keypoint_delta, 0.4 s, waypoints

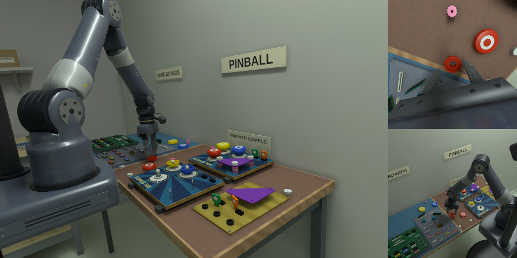R -209 280 960, 0 100 -1, -25 -1 -97, 57. Base. Camera 312, -2 21 98, 100 9 0

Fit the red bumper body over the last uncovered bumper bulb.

R500527498499500500499500500 B500500500
